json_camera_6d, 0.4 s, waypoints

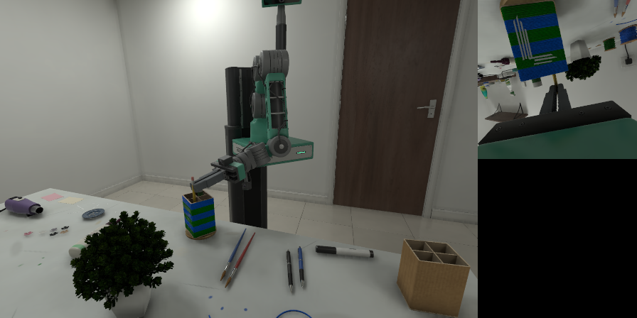R -121 78 657, -73 36 -59, 67 16 -73, 7. Camera 392, -4 -97 -25
{"arm": {"position": [-0.121, 0.078, 0.657], "rotation": [0.162, 0.920, 0.356, 0.668, 0.163, -0.726], "gripper": 0.007}}

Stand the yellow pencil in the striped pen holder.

{"arm": {"position": [-0.121, 0.081, 0.658], "rotation": [0.163, 0.920, 0.357, 0.668, 0.163, -0.726], "gripper": 0.027}}
